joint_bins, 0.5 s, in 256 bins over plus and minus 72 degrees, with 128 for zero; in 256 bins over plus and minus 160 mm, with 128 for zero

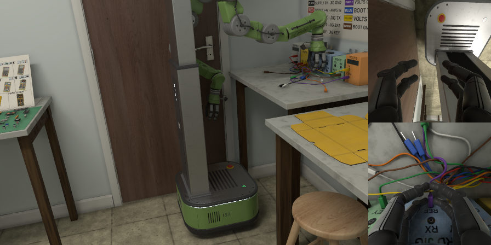R joints -9 14 44 44 134 128 53, 581 -121 890, -1 0 -100, 0 100 0, 0, tips 19 -6 145, 18 6 145, -18 14 146, -18 -10 146. L joints -9 -37 -6 96 159 81 -105, 56 192 600, -25 0 -97, 0 -100 0, 50, tips 18 33 146, 18 -33 146, -18 -33 146, -18 33 146. Torso joints 749. Base. Camera -407 -1714 1305, 14 93 -35, 98 -19 -10

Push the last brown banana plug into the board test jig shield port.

118 111 162 120 116 145 80 61 128 120 129 128 138 130 128 137 130 128 119 130 128 128 127 129 128 128 128 102 128 128 128 128 128 128 128 128 128 128 128 128 127 128 128 128
